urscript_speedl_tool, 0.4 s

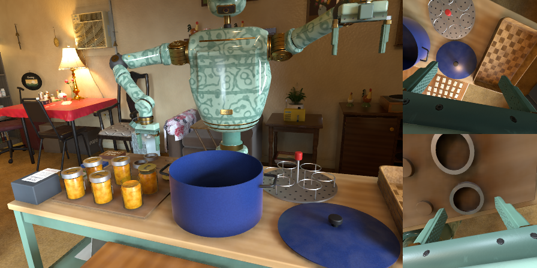R -277 434 1295, -1 100 -1, -93 -1 38, 86. L 439 19 826, 0 100 0, 97 0 -23, 110. Base. Camera 1282, -1 28 96, 100 5 0

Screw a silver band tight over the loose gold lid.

speedl(in_tool([0.001, -0.015, 0.053, 0.00, 0.00, 0.00]), a=5) # right
rq_move(55) # right
speedl(in_tool([0.000, 0.000, 0.000, 0.00, 0.00, 0.00]), a=5) # left
rq_move(0) # left
set_base([0.000, 0.000, 0.000])
